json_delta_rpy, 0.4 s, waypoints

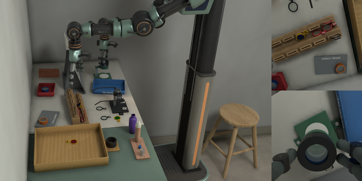R 402 -281 115, 0 0 -100, 48 88 0, 57, tips 0 -38 146, 12 36 147, -12 36 146. L 636 103 236, 0 0 -100, 44 90 0, 126, tips 0 75 145, 12 -74 147, -12 -74 147. Base. Camera 866 1665 1065, -29 -82 -50, -95 30 6

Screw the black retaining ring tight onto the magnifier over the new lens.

{"right": {"position": {"x": -0.1, "y": -0.1, "z": -0.1}, "rotation": {"roll": 0.1, "pitch": 0.0, "yaw": 52.4}, "thumb": {"thumb_x": 0.0, "thumb_y": 0.0, "thumb_z": 0.2}, "index": {"index_x": 0.0, "index_y": -0.3, "index_z": 0.1}}, "left": {"position": {"x": 0.0, "y": -0.1, "z": 0.0}}, "base": {"forward": 0.2, "left": -0.1, "turn_left": 0.0}}
